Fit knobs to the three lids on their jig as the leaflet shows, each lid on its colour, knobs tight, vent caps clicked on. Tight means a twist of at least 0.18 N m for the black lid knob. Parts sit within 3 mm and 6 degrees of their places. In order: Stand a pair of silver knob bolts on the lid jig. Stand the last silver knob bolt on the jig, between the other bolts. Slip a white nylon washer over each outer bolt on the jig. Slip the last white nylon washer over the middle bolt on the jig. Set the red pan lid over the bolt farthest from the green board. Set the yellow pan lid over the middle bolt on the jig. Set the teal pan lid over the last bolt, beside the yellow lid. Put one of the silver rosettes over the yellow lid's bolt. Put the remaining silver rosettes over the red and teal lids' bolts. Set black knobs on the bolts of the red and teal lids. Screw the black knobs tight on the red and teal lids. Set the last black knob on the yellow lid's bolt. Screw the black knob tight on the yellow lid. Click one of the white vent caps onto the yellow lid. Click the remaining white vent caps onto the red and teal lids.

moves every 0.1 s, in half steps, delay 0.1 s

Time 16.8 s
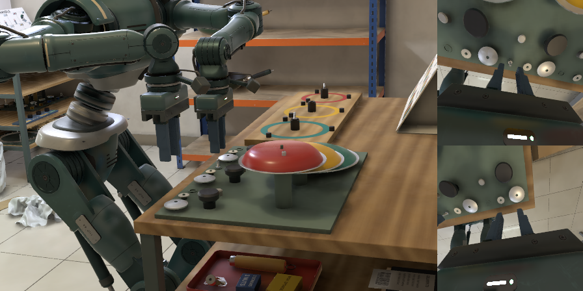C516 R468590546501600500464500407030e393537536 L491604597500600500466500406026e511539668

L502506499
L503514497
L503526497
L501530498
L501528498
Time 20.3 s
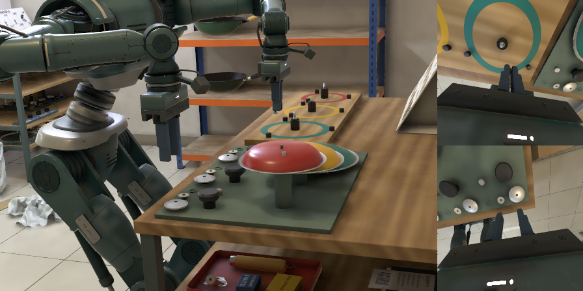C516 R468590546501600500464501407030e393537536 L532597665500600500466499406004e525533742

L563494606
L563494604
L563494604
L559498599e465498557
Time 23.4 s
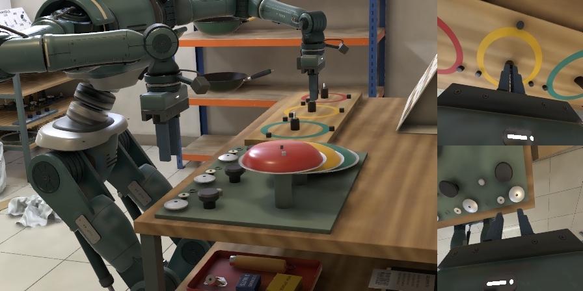C516 R468590546501600500465500407030e393537536 L559603710500600500466500406004e512536767

L500502500
hold
L500502500
hold
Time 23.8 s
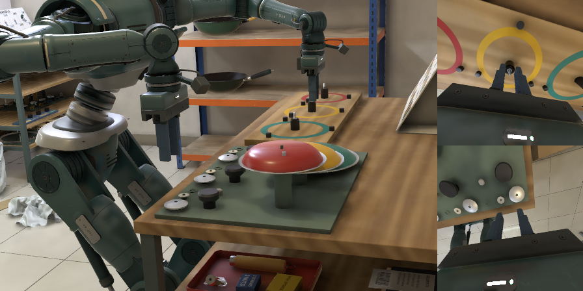C516 R468590546501600500464500407030e393537536 L559603710500600500466500406020e512536767

hold
L500496500
R500498500 L500484500
R501498502 L493472492
R503500503 L481468472
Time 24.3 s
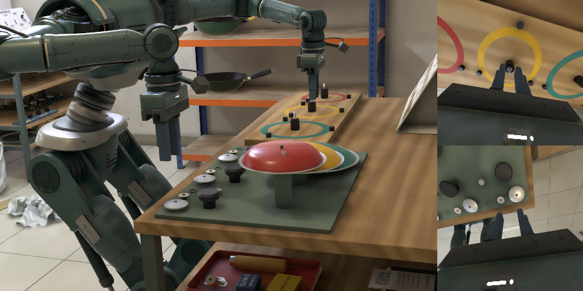C516 R468590546501600500464500407030e393537536 L558600710500600500466500406020e512535767

R506506505 L465472448
R506514507 L450486423
R506518507501498502500 L436500406500502500509
R506518507 L430506398e536496445
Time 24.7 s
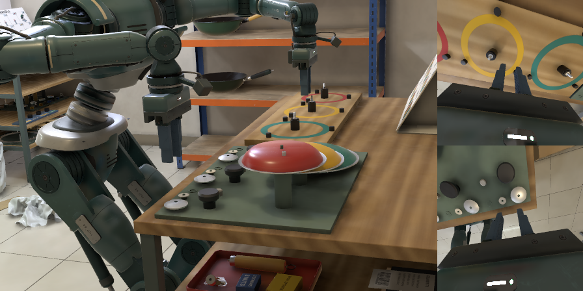C516 R469592547500600500465500406030e395538535 L548597695500600500466500406025e516534762

R506516507 L428508394e540496432
R504518507 L431508395e540500423
R504518507 L428510394e537500416
R506518507 L430510394
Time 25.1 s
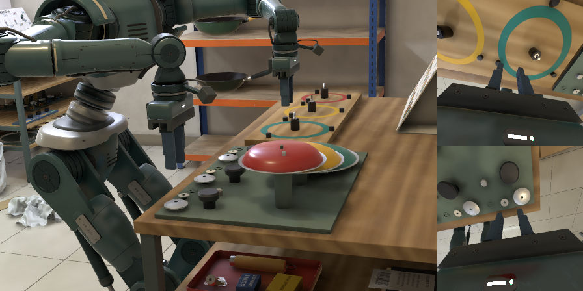C516 R470596549500600500465500406030e396539535 L533599672500600500466500406029e524533745

R506518507 L431508395
R506518505 L429508396
R504518505500498500500 L429510396
R504518505 L428510394
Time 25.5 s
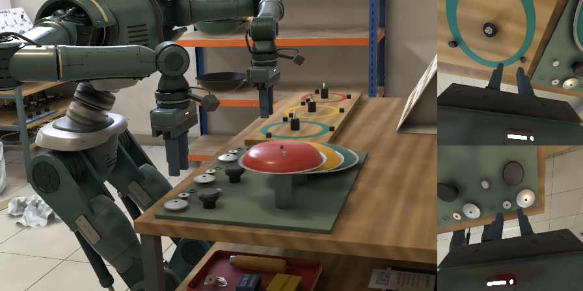C516 R471600550500600500466500406030e398540535 L518601649500600500466500406029e529535722

R506518505 L431510395
R504518505 L435512403
R503516503 L443514415
R502512501 L455516434
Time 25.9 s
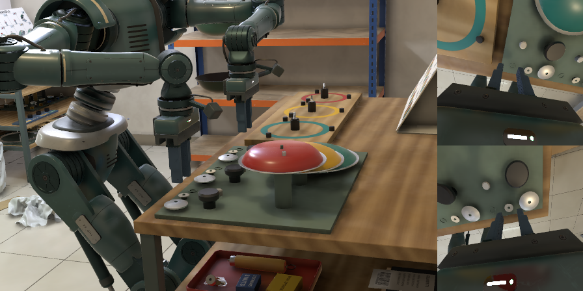C516 R472604551500600501466500406030e399541534 L504603628500600500466500406029e527538699

R502508501 L469516453
R501506502 L481514472
L492510486
L496506495
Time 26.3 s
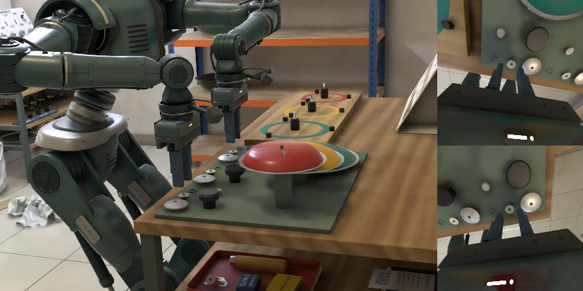C516 R473605551500600500466500406030e400541534 L499606621500600500466500406029e524540691

L499502498
hold
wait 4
R500506500 L500506500
R500514500 L500512500
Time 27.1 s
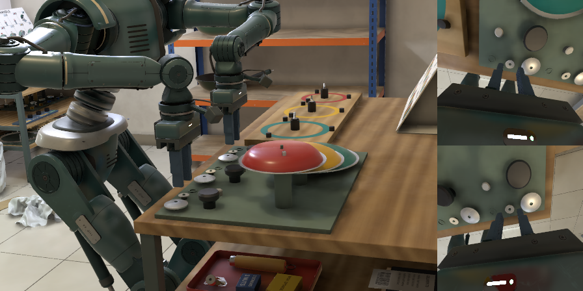C516 R472605551500600500466500406030e400542534 L499607621500600500466500406029e524540691

R500522500 L500520500
R500526500 L500526500
R501526502 L500526500
R501520502 L500520500
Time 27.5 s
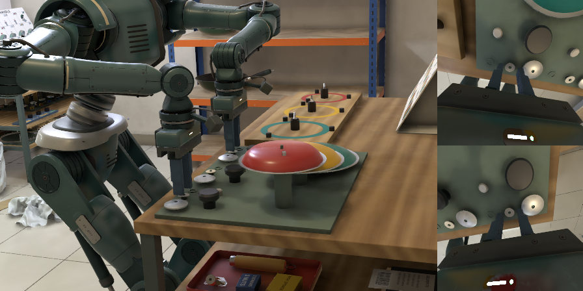C516 R473610551500600501466500406030e400543534 L499612621500600500466500406029e524543690

R500512500 L500512500
R500506500 L500504500500498500500
hold
R500500500 L500500500
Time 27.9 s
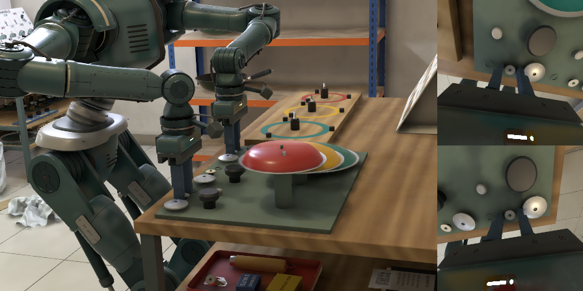C516 R473612551500600501466500406030e401543534 L499613621500600500466500406029e524544690

R500500500499500498486 L500500500500500500487
hold
hold
hold
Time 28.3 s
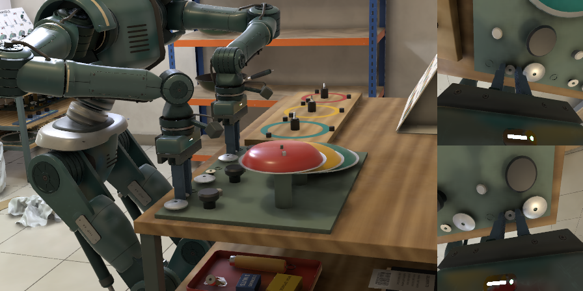C516 R473612551500600500466500406021e400543534 L499613621500600500466500406021e524544690

hold
R500500500500500500494 L500502500500500500494
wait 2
R501490502 L501488502
R503478503 L501474504
R510464514 L508456514
R516458526 L515444529500498500500
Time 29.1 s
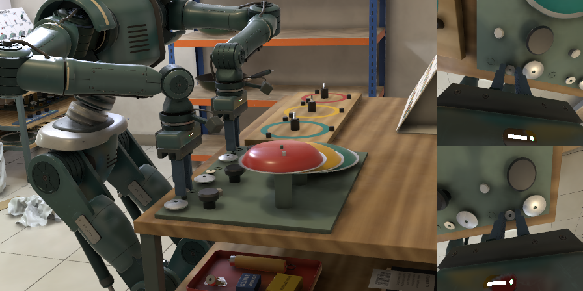C516 R473608552501600500466500406021e401543534 L499608622500600500466500406021e524541692

R530460550 L531442553500494500500
R542466569 L544446577500490500500
R552478583e584520500 L554460597501488502500e519468605
R556488588e596518507 L558476604502488501500
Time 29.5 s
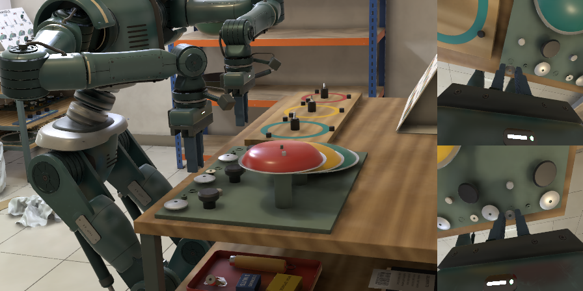C516 R482601566500600500466500406021e413546534 L508597637500600499472499404021e529534709

R556492590 L561488607502488499500
R556494588 L562496609502488499500
R554494588 L562498609500488500500
R554494588 L562500609500488500500
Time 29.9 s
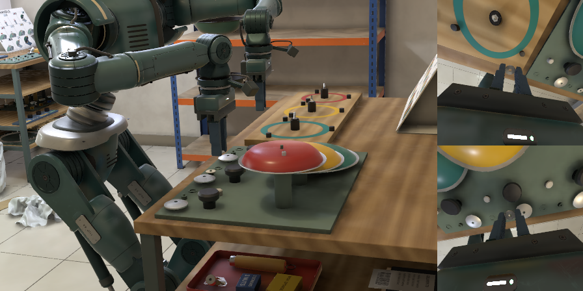C516 R493599585500600500466500406021e435550538 L521595661500600499481499402021e527533735

R554494588 L559500607502488499500
R556494588 L559500607502486499500
R556494588 L561500607500488500500
R554494588 L561500607500488500500e451498581
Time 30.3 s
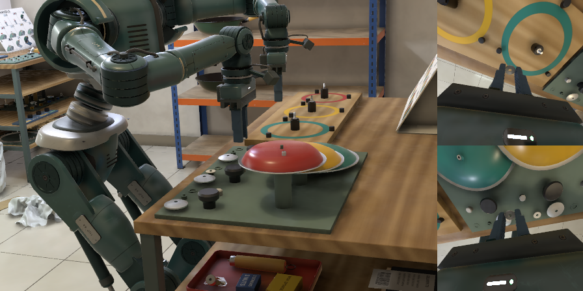C516 R505598603500600500466500406021e455552548 L534595684500600499490499400021e519534757

R554494588 L561500607502488499500e452498571
R553492586 L561498605502486499500e453498560
R554492588 L561500607500486500500
R554494590 L562498609500488500500
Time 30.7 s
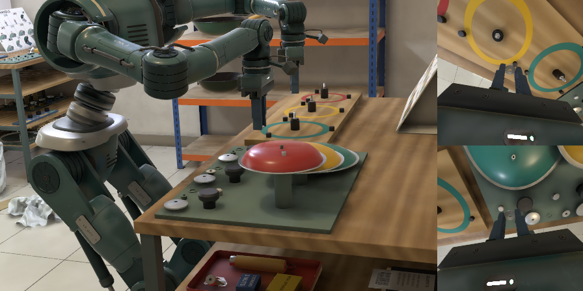C516 R517596623499600500466500406021e472553564 L548595707500600499500499400021e509534771

R556492588 L561500607500488500500
R556494588 L561500607502488499500
R556496588 L561500607502488499500
R555496586 L561502607502488499500
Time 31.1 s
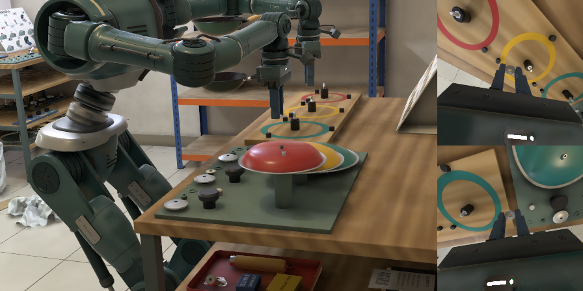C516 R529595642499600500466500406021e483550583 L561595730500600500509500400021e502535777

R551498581 L557504600500488500500
R545500574 L552506591499488498500e500498500
R537504562 L543508575501490498500e507494494
R530506545 L534510557502494499500
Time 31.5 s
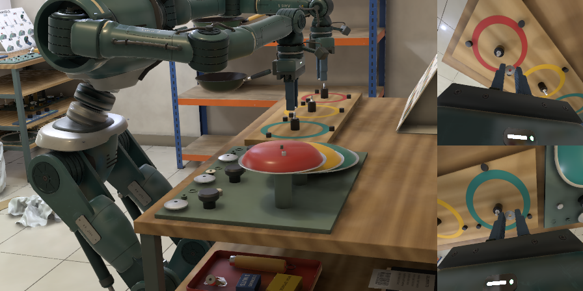C516 R538595658499600500466500406021e488547602 L572596750500600500517500401021e502535777

R521510527 L522512533
R510510514 L512512517500498500500
R504506505
hold
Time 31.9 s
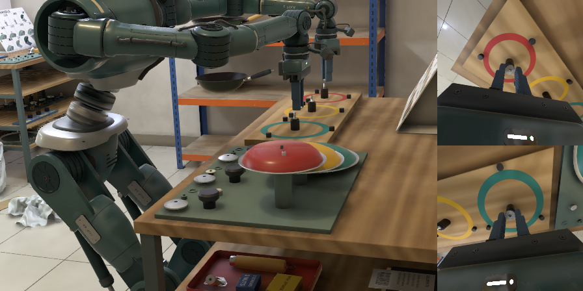C516 R541597662500600500466500406021e489547608 L575598755499600500519500402021e504535776

R500500500
L500500500
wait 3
R493504504 L493504498
R487508506 L489506497
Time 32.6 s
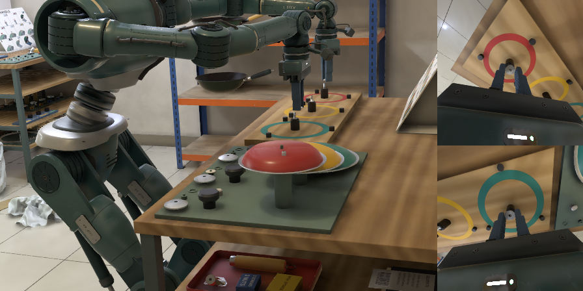C516 R541597662500600500466500406021e489547608 L575598755500600500519500402021e503535776

R487510504 L491508497
R492508502 L493508498
R498510501 L496510499
R498512501 L498512501
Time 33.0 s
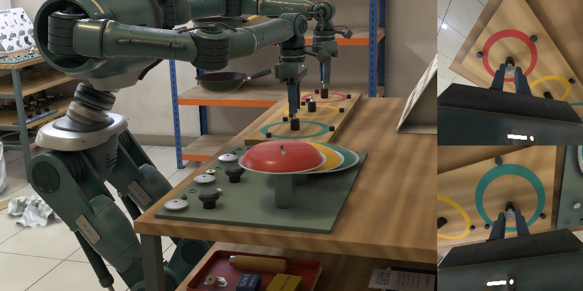C516 R539599663500600500466500406021e488548607 L573600754500600500519500402021e502536777

R500514500 L500514500
R500516500 L502516499
R500516500 L502516499
R500514500 L500512500
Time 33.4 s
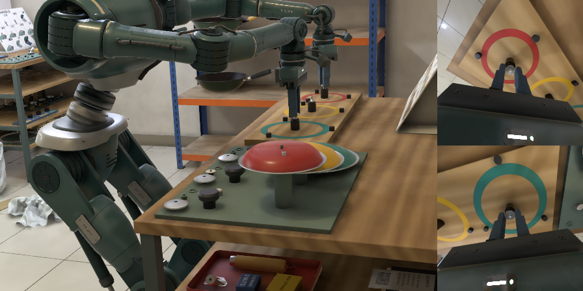C516 R539602663500600500466500406021e488550607 L573603755499600500519500402021e503537777

R500510500 L500510500
R500506500 L500508500
hold
hold
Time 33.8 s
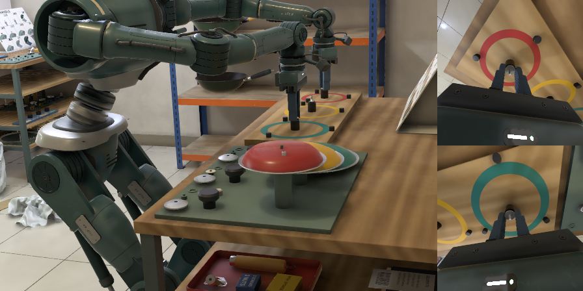C516 R539604663500600500466500406021e488551607 L573605755500600500519500402021e503537777

R500502500500500500510 L500502500500500500510
R500502500500500500508 L500502500500500500508
hold
R500498500
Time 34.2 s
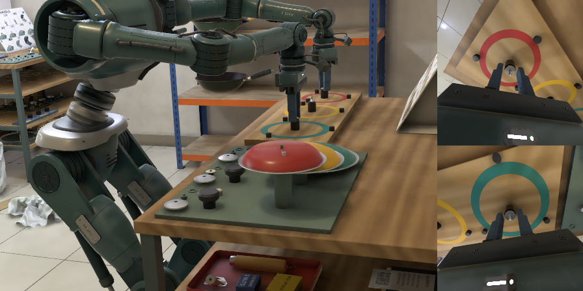C516 R539604663500600501466500406029e488551607 L573605755500600500519500402029e503537777

hold
hold
R500494500 L500494500
R500480500 L500482500
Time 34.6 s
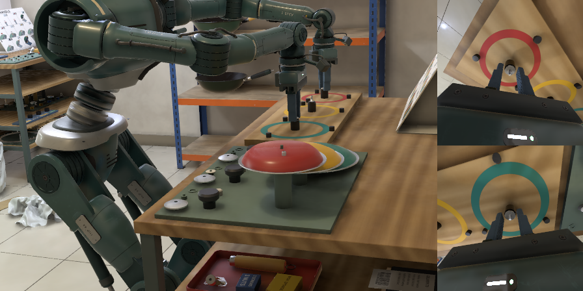C516 R539603663500600500466500406029e488550607 L573605755500600500519500402029e503537777

R495468491 L496468493
R487460477 L486458481500502500500
R471464452 L473460458500506500500
R454476422 L458474429500512500500
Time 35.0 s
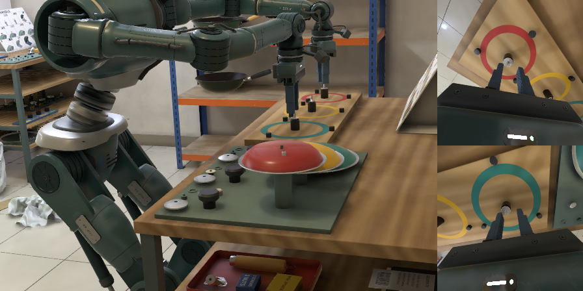C516 R536596657500600500466500406029e488548599 L570597750500600500517500401029e501535778

R438490399e469514384 L446490412500514500500
R431494389e455518378 L440500405500514500500
R431492387e446512385 L440504403500514500500
R431492387e435508388 L439508401501514502500
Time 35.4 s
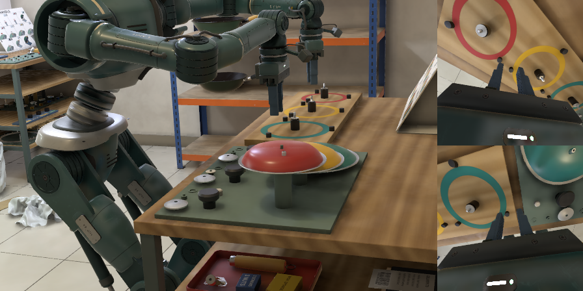C516 R522594635501600500466501406029e479550574 L558596730501600500506500400029e501535779

R432492387 L439508401501514502500
R431492387499502502500 L439508401500516500500
R431492389 L442508403498516501500e532496467
R432492387 L442508403499514502500e540496461
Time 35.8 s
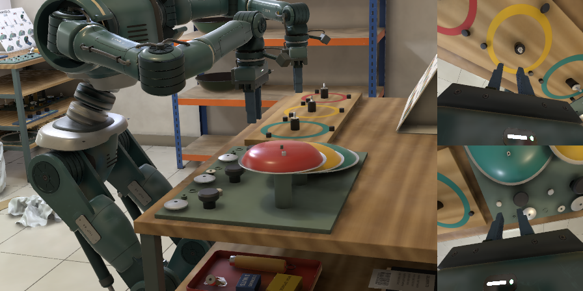C516 R507591611501600500465500406029e461550553 L545598709500600500495500400029e507535773

R432494387 L442506403500514500500e544496451
R432492385501500502500 L439506401500516500500e547498442
R430492385 L440506403500516500500e549502433
R431492387 L440506403498514501500e548504423
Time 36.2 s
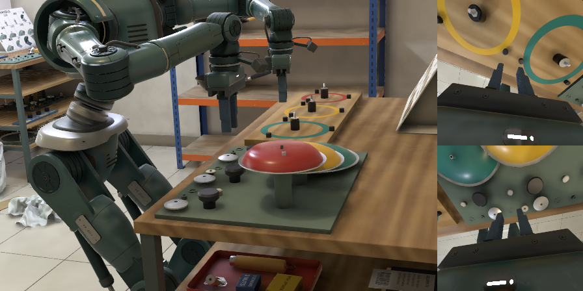C516 R493590587501600500465501406029e436547538 L532599688500600501484501401029e517535760

R431492387 L441508401498514501500e546504417
R432492387 L441510401498516501500e543504408
R434494392 L443510407500514500500e538506403
R438496398 L447510414500512500500e530506405
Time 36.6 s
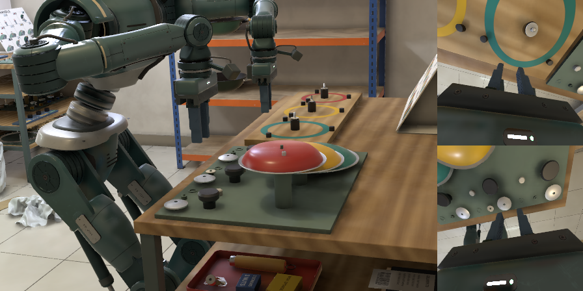C516 R478588563500600501465501406029e409541534 L519601667500600500474500404029e526535741

R446500412 L454512424501512502500e522506414
R458504429498502501500 L463514440499510502500
R470508450 L475514457498506501500
R483510472 L485514477
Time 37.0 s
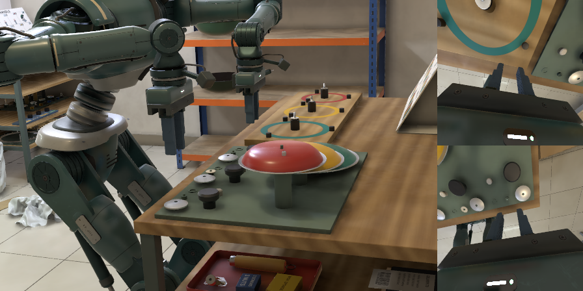C516 R469589548500600500465500406029e394538535 L511604654500600500467500406029e529537725

R492510486 L495510489500502500500
hold
hold
hold
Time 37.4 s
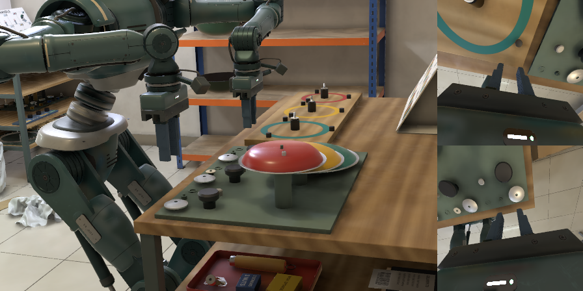C516 R468590546500600500465500406029e393537536 L510605652500600500466500406029e529538724

B500499500
B500496500
B500492500
B500487500
B500483500
